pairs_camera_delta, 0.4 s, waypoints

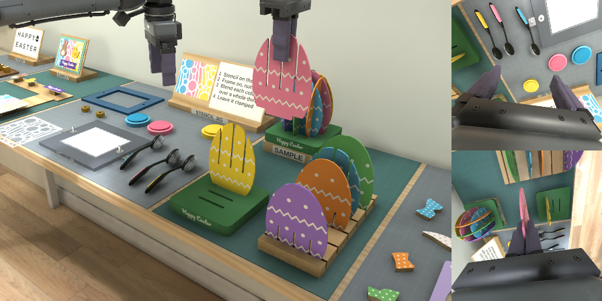R 105 -178 764, 0 88 47, -60 38 -70, 6. L -146 -178 965, -1 89 46, -39 -43 81, 94. Base. Camera 491, 1 -89 -46

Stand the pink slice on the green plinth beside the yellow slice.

R: position x=-80 y=+13 z=-50 rotation rx=+4.0 ry=+1.4 rz=-2.4 grip=-6 | L: position x=+0 y=+0 z=+0 | base forward=+0 left=+0 turn_left=+0.0
